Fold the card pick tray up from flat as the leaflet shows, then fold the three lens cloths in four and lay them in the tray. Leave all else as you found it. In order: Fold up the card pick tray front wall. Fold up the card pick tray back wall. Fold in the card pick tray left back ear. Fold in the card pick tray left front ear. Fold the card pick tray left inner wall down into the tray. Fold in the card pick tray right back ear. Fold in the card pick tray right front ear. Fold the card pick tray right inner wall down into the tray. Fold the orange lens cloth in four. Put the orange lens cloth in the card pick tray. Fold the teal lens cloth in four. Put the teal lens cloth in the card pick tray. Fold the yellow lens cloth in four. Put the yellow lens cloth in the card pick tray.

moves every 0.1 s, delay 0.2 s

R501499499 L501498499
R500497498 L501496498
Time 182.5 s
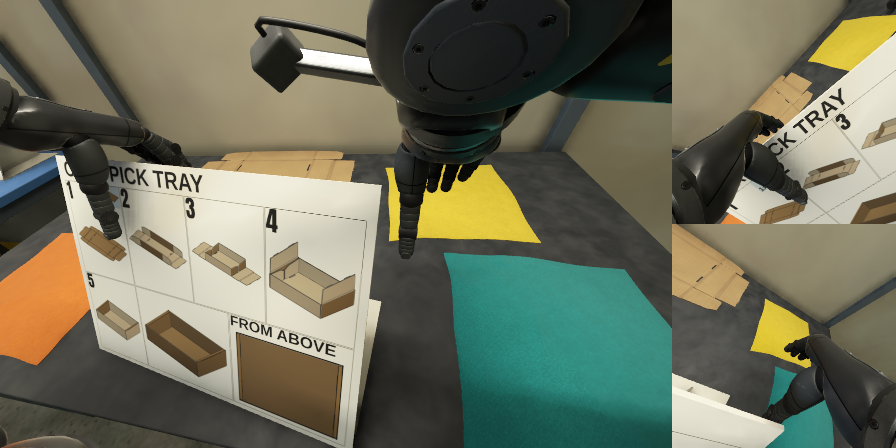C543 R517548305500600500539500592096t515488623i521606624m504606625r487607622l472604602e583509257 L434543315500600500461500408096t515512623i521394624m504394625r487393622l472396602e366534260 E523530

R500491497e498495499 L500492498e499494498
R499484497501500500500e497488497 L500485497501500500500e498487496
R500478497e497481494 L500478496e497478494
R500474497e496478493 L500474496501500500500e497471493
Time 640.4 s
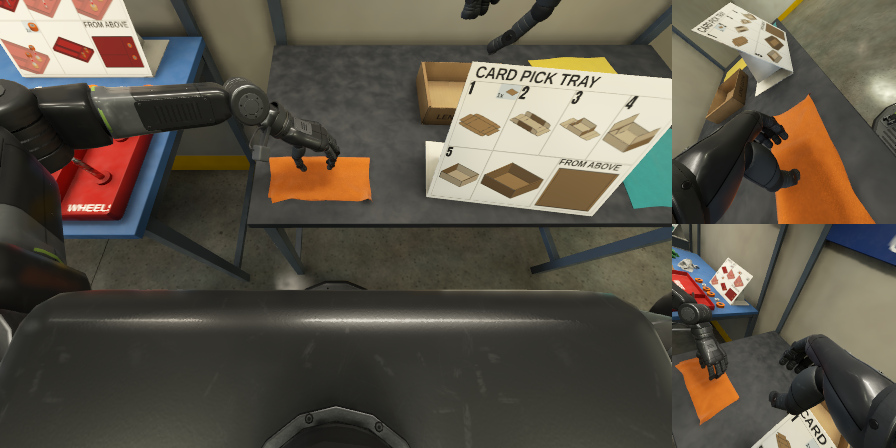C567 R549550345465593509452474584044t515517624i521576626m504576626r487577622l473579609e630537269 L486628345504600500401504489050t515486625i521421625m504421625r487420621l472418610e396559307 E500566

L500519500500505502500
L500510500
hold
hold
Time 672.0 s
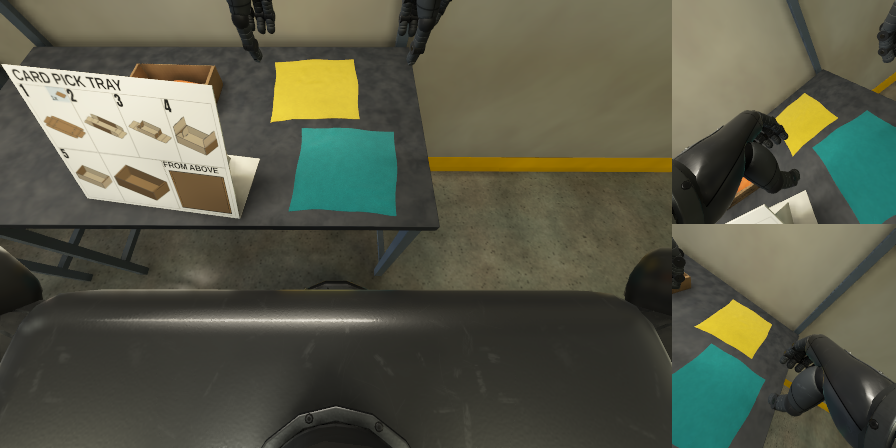C567 R527560355491599505496494600049t515515624i521579626m504579626r487579622l473581609e605521298 L468560357509599504486505401050t515486624i521421625m504421625r487420622l472418610e389515294 E500566

hold
hold
hold
hold
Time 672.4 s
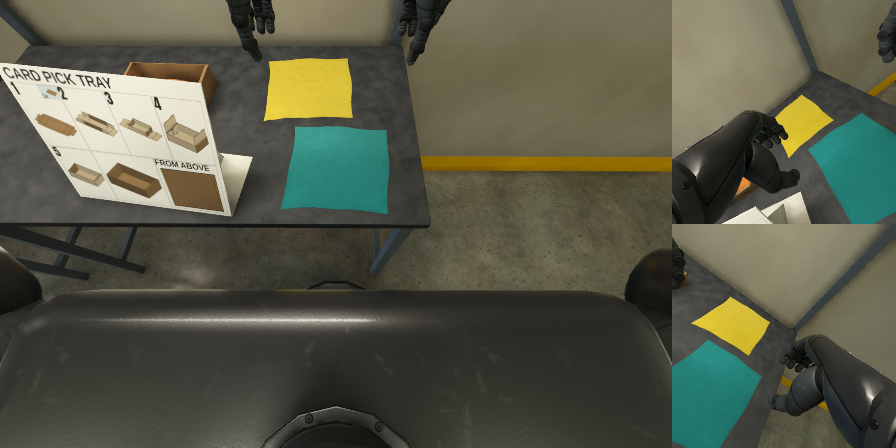C567 R527560355491599505496494600049t515515624i521579626m503579626r487579622l473581609e605521298 L468560357509599504486505401050t515486624i521421625m504421625r487420622l472418610e389515294 E500566

hold
R502518498 L503518498
R501538499499501499500 L503538499499499501500
R501552499 L504552499
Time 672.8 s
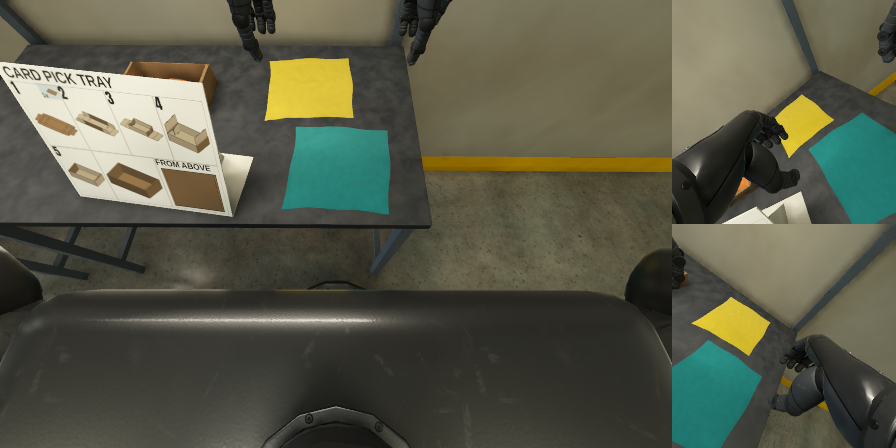C567 R527560355491599505496495600049t515515624i521579626m504579626r487579622l473581609e606521298 L469561357510599504486505401050t515486624i521421625m504421625r487420622l472418610e390515294 E500566

R500551499499501499500e501520506 L504551500499499501500e504517512
R502551498499501499500e501520505 L505551499499500501500e506518513
R501551497e499521506 L505551498499499501500e506519513
R501551497499501499500 L505551498499499501500e508521514
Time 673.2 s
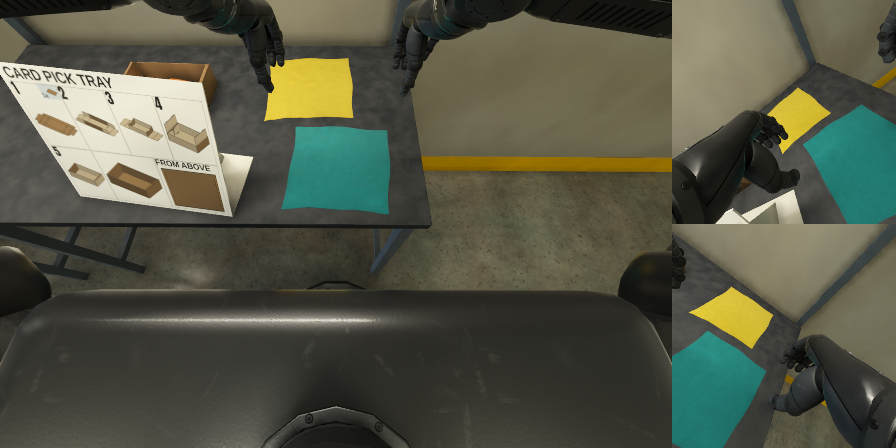C567 R528577355493600504497496600049t515515624i521579626m503579626r487579622l473581609e607528300 L470577357508600503487504401050t515486624i521421625m504421625r487420622l472418610e390522298 E500566

R501551498 L504550498
R501551498499501499500 L504550499499499501500
R502551498499501499500 L504551499499499501500
R501550498499501499500e495525506 L504551499e512527513
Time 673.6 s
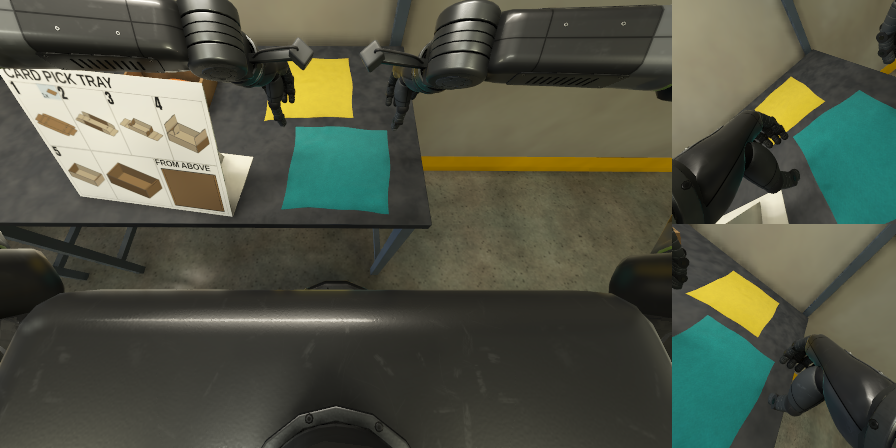C567 R528597354494600503498497600049t515515624i521579626m503579626r487579622l473581609e606537303 L472597357507600501488502401050t515486624i521421625m504421625r487420622l472418610e393529303 E500566

R502551498499501500500e494525505 L504551499500499501500
R501551498499501500500e493526505 L505550499499500501500
R501549498499501499500e493528504 L504549499499499502500
R501542498e492524504 L502543499
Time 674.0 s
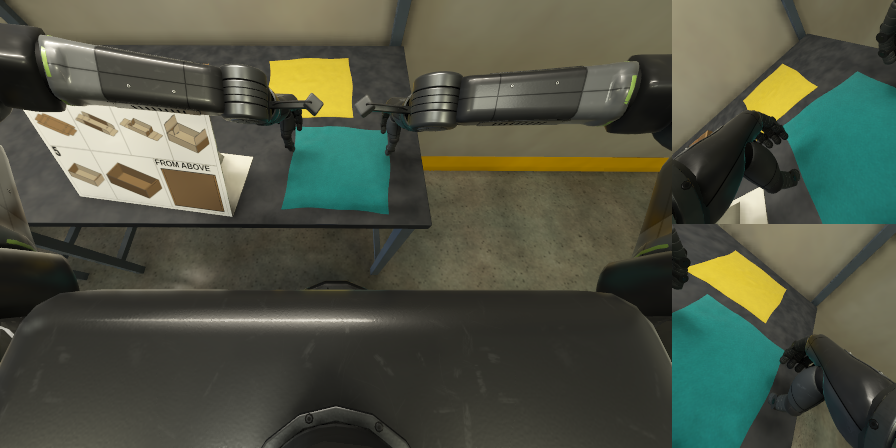C567 R529617354495600501500499600049t515515624i521579626m503579626r487579622l473581609e604547305 L473617357506600500489501401050t515486624i521421625m504421625r487420622l472418610e397540308 E500566

R501534499 L501534499
R500523499 L500522499
R499513499 L500513499
R500505499 L500505499
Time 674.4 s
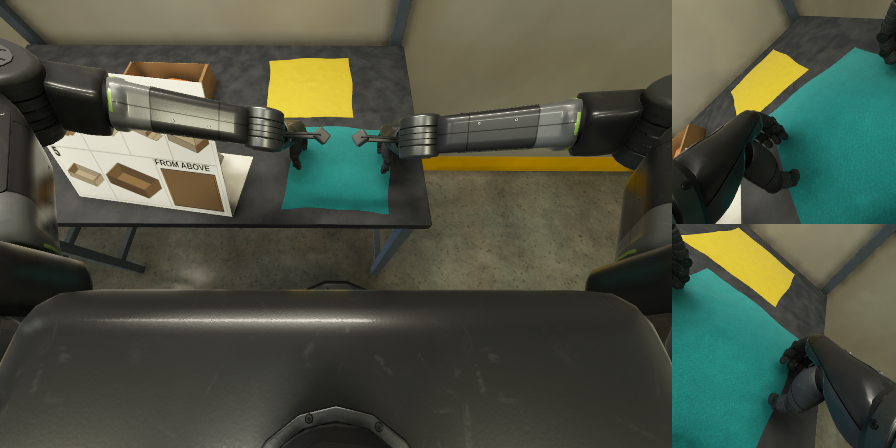C567 R529634353496600500500500600049t515515624i521579626m503579626r487579622l473581609e601556306 L474634357504600499489499401050t515486624i521421625m504421625r487420622l472418610e402550311 E500566

hold
hold
hold
hold
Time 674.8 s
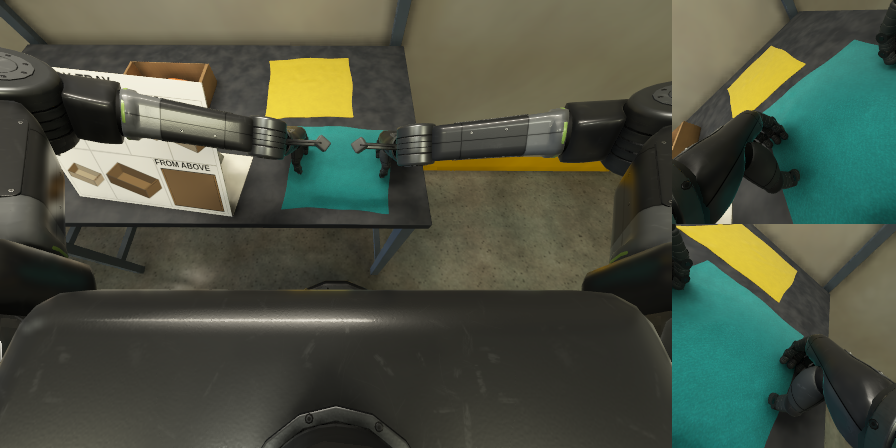C567 R529638354496600500500500600049t515515624i521579626m503579626r487579622l473581609e601558306 L474638357504600499489499401050t515486624i521421625m504421625r487420622l472418610e402553311 E500566

hold
R500500499 L499500499
R500501499 L500501499
R500503499 L500503499
R499503499 L500503499
R499503499 L500503499
R499503499 L500503499
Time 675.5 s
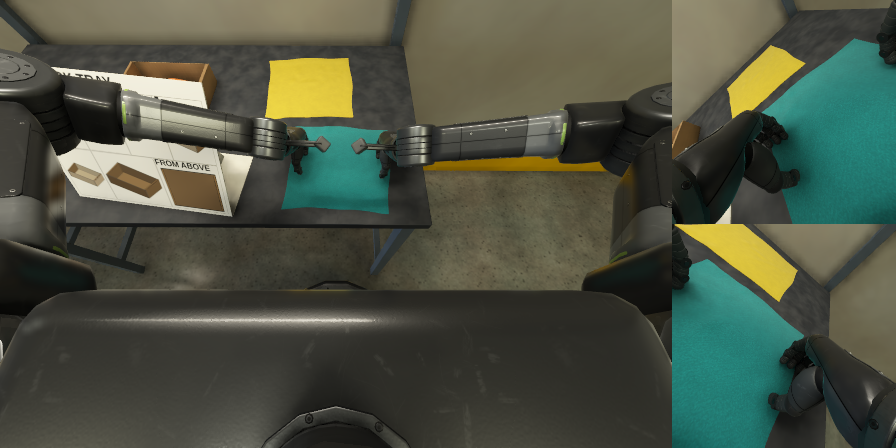C567 R529639354496600500500500600049t515515624i521579626m503579626r487579622l473581609e601559306 L474639357504600499489499401050t515486624i521421625m504421625r487420622l472418610e402553311 E500566

R500503499 L500503499
R500504499m501501500 L500504499
hold
Lm500499501
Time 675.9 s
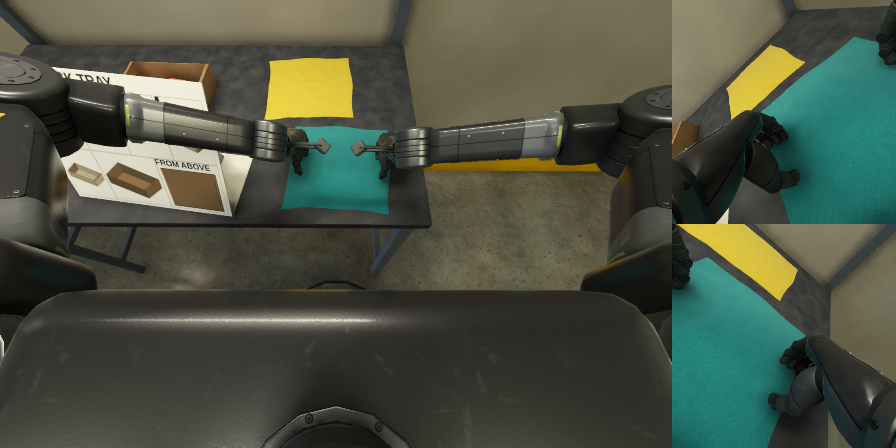C567 R529640354496600500501500600049t515515624i521579626m503579625r487579622l473581609e600560306 L474640357504600500489500401050t515486624i521421625m504421625r487420622l472418610e403554311 E500566

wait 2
Lt500499501i500499500
L500503498500500500500m500498502
Rt500505500i500495500m500496501r500495500l500496500 Lt500495500i500505500m500504501r500505500l500503500
Li500505500
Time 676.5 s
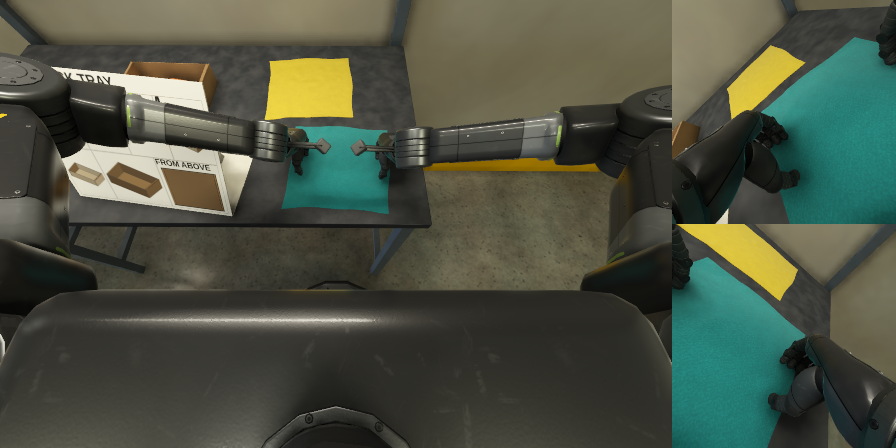C567 R529640354496600500501500600050t515514624i521579626m504579625r487579622l473581609e600560307 L474640358504600500489500401050t515486624i521421625m504421625r487420622l472418610e403555312 E500566

Ri500495500m500496501r500494500 Lt501495500i500505500m500505500r500505500l500503500
R500503498t500505500i500494500m500495500r500494500l500496500 Lt501495500i500505500m500505500r500505500l501503500
Ri500494500r500494500 Li500505500m500505500r500505500l501503500
Rt500505500i500494500m500495500r500494500l499496500 Lt500495500i500505500m500505500r500505500l500503500
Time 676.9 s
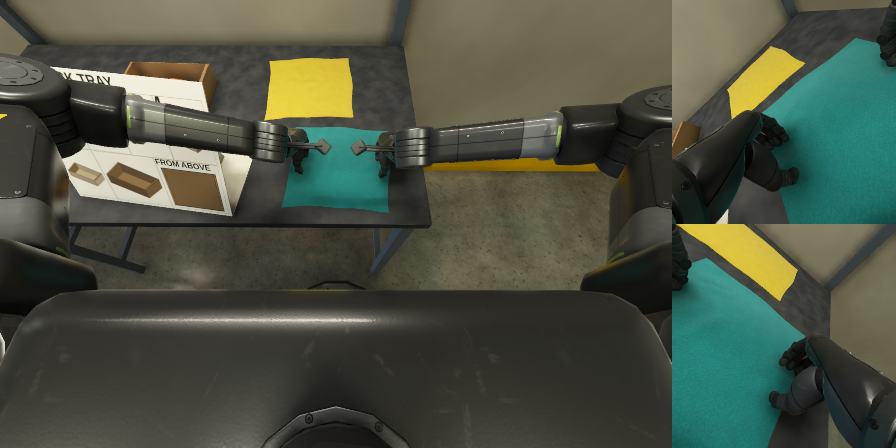C567 R529640354496600500500500600042t515517624i521574626m504575625r487574622l473578609e600560307 L474640357504600501489501401042t515483624i521426625m504425625r487425622l472421610e403555312 E500566

Rt500505500i500494500m500496501r500494500l499496500 Li500505500m500504500r500505500l500503500
Rt501505500i500494500m500496501r500494500l500496500 Lt500495500i500505500m500504500r500505500l500503500
Rt501505500i500494500m500496501r500494500l500495500 Lt501495500i500505500m500504500r500505500l500504500
Rt500506500i500494500m500495500r500494500l500495500 Lt501494500i500505500m500504500r500505500
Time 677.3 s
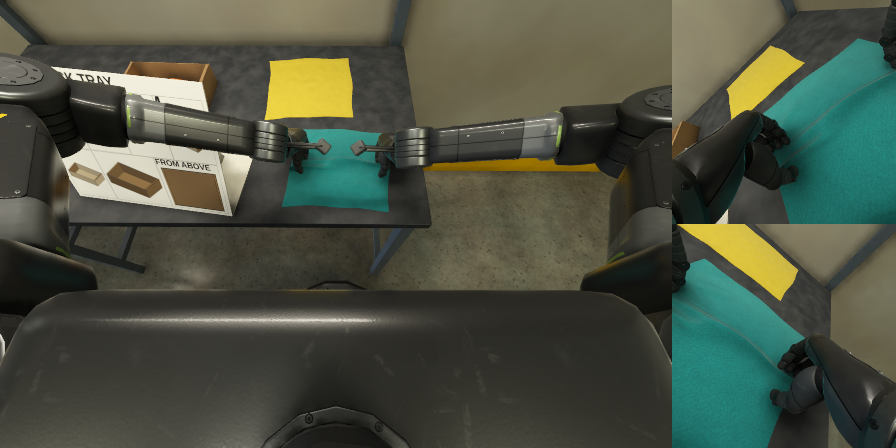C567 R529640354496600500500500600032t515521625i521567626m504569625r487566622l472572609e600560307 L475640357504600500489500401033t514480624i521432625m504431625r487432622l472425610e403555312 E500566

Rt500506500i500494500m500495500r500494500l500495500 L499503499t501494500i500505500m500504501r500505500l500504500
Rt500506499i500493499m500495500r500494500l500494500 Lt501494500i500505500m500504501r500505500l500505500
Rt500506499i500493499m500496500r500494500l500494500 Lt500494500i500505500m500504500r500506500l500505500
Rt500506500i500494500m500496501r500494499l500494500 Lt500494500i500505500m500505500r500506500l500506500
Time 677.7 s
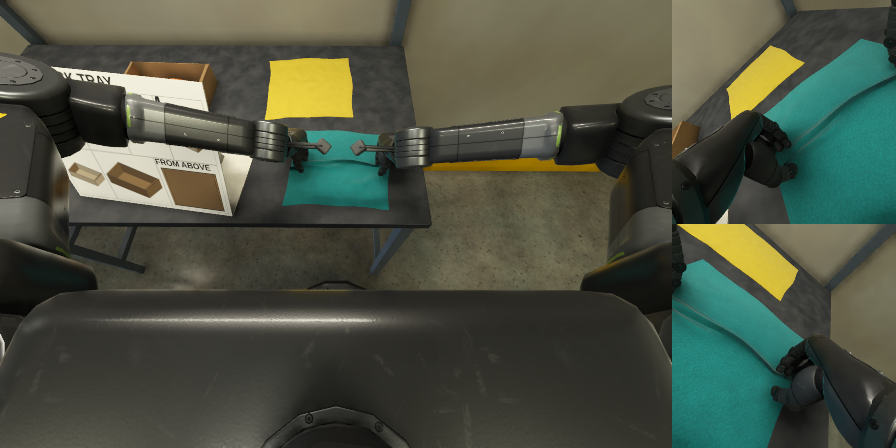C567 R529640354496600500500500600020t515526625i521559626m504563625r487559622l472566609e600560307 L475640357504600500489500401023t515476625i521438625m504436625r487438622l472430610e403554312 E500566

Ri500495500m500496500r500494499l500494500 Lt500494500i500506500m500505500r500506500l500506500
Rt500504501i500495500m500496501r500494500l500494500 Lt500494500i500506500m500505500r500506500l500506500
Rt500506500i500494499m500496500r500495500l500494500 Lt500493500i500506500m500505500r500506500l500506500
Rt500507499m500496500l500494500 Lt500493499i500506499m500505500r501506500l500507500
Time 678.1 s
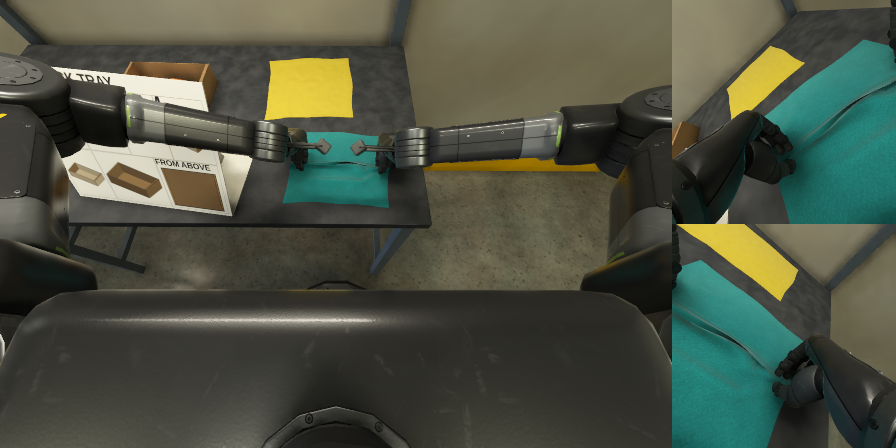C567 R529640354496600500500500600008t515532625i521553626m504557625r487551621l472559610e600560307 L475640357504600500489500401012t515470625i521445626m504442625r487445622l472437610e403554312 E500566

Rt500508499i500496499m500495500l500494500 L499504499t500492499i500507498m500505500r501505500l500507499
Rt500503499m500495500l500495500 Lt500492500m500505500l501507499
Ri500498500m500495500 Lt500498499m500505500l501506500
Rm500494499 Lt500498499m500506500
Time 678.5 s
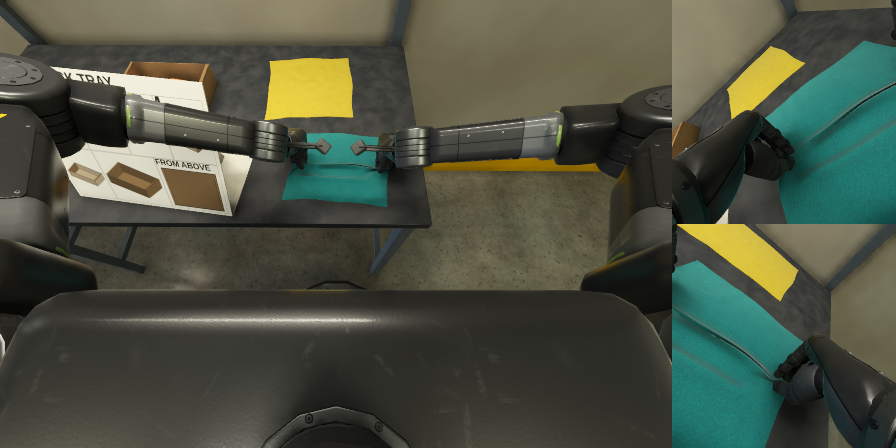C567 R529640354496600500500500600002t515534625i521550626m504553626r487547621l472551610e600560307 L475639357504600500489501401002t515466625i521450625m504447626r488452622l472446609e403555312 E500566

Rt501519494i499491497m500497498 Lt501486496i499505498m500503498l500503500
Rt504535485i498484492m500494495 L499503498t503469488i498512494m501505496
Rt506546475i497477488m501490493 Lt506456478i498520490m501508494
L498504499500500500500t507454474i499523488m501511494
